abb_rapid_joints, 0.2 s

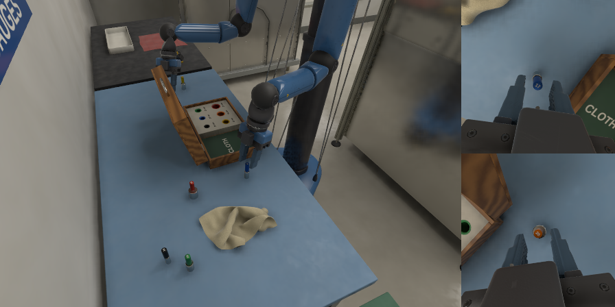R joints 8 7 91 21 -84 -55, 542 -206 99, 29 31 -91, 73 -68 0, 36. L joints 16 -2 101 0 -84 0, 467 328 80, 25 7 -97, 27 -96 0, 36. Torso joints 803. Base. Camera 810 824 691, -35 -63 -69, -87 50 -1
T_ROB_R: MoveAbsJ [8.5,7.2,91.1,20.6,-84.0,-55.0], vmax, fine, tool0;
T_ROB_R: g_MoveTo 35.9;
T_ROB_L: MoveAbsJ [16.3,-1.8,100.6,0.0,-83.7,-0.4], vmax, fine, tool0;
T_ROB_L: g_MoveTo 36.3;
Set_torso [803.4];
Set_base [0.0,0.0,0.0];

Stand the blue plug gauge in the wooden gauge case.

T_ROB_L: MoveAbsJ [16.3,-1.3,96.1,0.0,-79.6,-0.4], vmax, fine, tool0;
